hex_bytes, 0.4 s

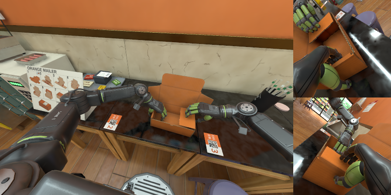R 253 465 313, -46 87 16, -83 -48 27, 47, tips 15 16 124, 21 78 125, 4 78 126, -13 78 122, -28 80 110. L 63 533 366, 3 100 0, -95 3 31, 57, tips 15 -11 125, 21 -83 125, 4 -82 125, -13 -82 122, -28 -85 109. Base. Camera 550, 0 70 72, 100 0 0

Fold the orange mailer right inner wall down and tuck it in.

7FE80480A8008008008448008008008008008008008008008008008008008008008028007FF8008008006648008008007FA80F800800800800800800800800800800800800800
